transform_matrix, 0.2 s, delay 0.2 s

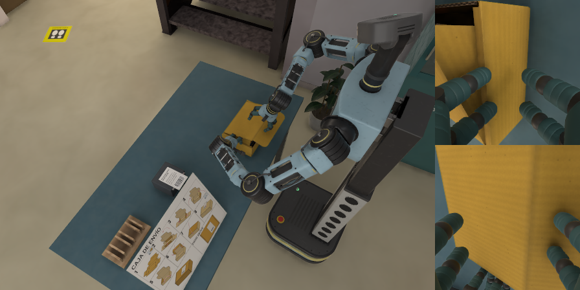R 414 4 935, 38 1 -93, -93 -2 -38, 81, tips 18 -48 131, 19 50 131, -19 48 131, -19 -47 131. L 465 143 861, 0 -61 -79, -1 79 -61, 26, tips 18 20 131, 19 -22 132, -19 -18 130, -19 20 131. Base. Camera 57 837 2121, 32 -43 -84, -83 -55 -4
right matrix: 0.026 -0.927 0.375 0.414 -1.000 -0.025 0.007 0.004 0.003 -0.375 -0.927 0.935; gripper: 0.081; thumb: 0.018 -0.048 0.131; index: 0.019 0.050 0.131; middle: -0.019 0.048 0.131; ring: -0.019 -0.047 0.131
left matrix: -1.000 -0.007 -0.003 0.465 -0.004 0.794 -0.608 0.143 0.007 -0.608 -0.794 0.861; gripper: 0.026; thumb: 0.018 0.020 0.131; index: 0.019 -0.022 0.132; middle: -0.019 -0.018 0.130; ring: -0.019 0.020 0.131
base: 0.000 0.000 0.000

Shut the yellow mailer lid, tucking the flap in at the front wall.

right matrix: 0.030 -0.937 0.347 0.371 -1.000 -0.028 0.012 0.038 -0.001 -0.348 -0.938 0.926; gripper: 0.080; index: 0.019 0.048 0.131; middle: -0.019 0.049 0.131; ring: -0.019 -0.048 0.131
left matrix: -1.000 0.003 -0.004 0.464 0.005 0.808 -0.590 0.144 0.002 -0.590 -0.808 0.853; gripper: 0.011; thumb: 0.018 0.021 0.131; index: 0.019 0.010 0.119; middle: -0.019 -0.031 0.133
